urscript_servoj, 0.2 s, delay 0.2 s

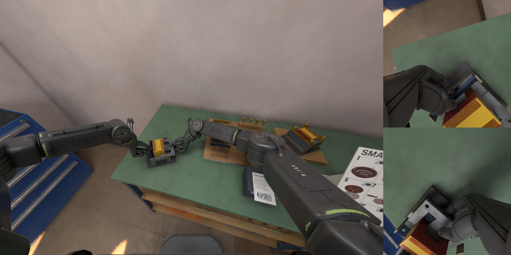R joints 68 8 -95 52 123 -53 99, 537 114 903, -25 96 -16, 5 -15 -99, 10, tips 11 29 104, 20 51 106, 4 51 106, -9 36 47, -19 35 43. L joints 82 57 -105 100 87 -57 147, 505 217 918, 21 -74 -64, 14 -63 76, 9, tips 13 -28 105, 21 -49 105, 5 -49 105, -9 -36 47, -18 -35 43. Torso joints 792. Base. Head 0 46. Camera 136 2 1463, 69 0 -72, 0 -100 0
servoj([1.1832, 0.1405, -1.6602, 0.9090, 2.1540, -0.9223, 1.7296]) # right
rq_move(224) # right
set_thumb([0.011, 0.029, 0.104]) # right
set_index([0.020, 0.051, 0.106]) # right
set_middle([0.004, 0.051, 0.106]) # right
set_ring([-0.009, 0.036, 0.047]) # right
set_little([-0.019, 0.035, 0.043]) # right
servoj([1.4240, 1.0007, -1.8391, 1.7527, 1.5133, -0.9928, 2.5614]) # left
rq_move(227) # left
set_thumb([0.013, -0.028, 0.105]) # left
set_index([0.021, -0.049, 0.105]) # left
set_middle([0.005, -0.049, 0.105]) # left
set_ring([-0.009, -0.036, 0.047]) # left
set_little([-0.018, -0.035, 0.043]) # left
set_torso([0.792])
set_base([0.000, 0.000, 0.0000])
set_head([0.0000, 0.7999])

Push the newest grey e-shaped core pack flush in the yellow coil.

servoj([1.2683, 0.1216, -1.7710, 0.9426, 2.1123, -0.9182, 1.8408]) # right
rq_move(210) # right
set_thumb([0.012, 0.026, 0.104]) # right
set_index([0.020, 0.052, 0.105]) # right
set_middle([0.005, 0.054, 0.105]) # right
set_ring([-0.008, 0.034, 0.054]) # right
set_little([-0.017, 0.033, 0.048]) # right
servoj([1.4233, 1.0033, -1.8335, 1.7301, 1.5436, -1.0095, 2.5437]) # left
rq_move(210) # left
set_thumb([0.013, -0.025, 0.105]) # left
set_index([0.020, -0.052, 0.105]) # left
set_middle([0.005, -0.053, 0.105]) # left
set_ring([-0.009, -0.033, 0.053]) # left
set_little([-0.017, -0.032, 0.049]) # left
set_base([0.000, 0.000, 0.0005])
set_head([0.0020, 0.7993])
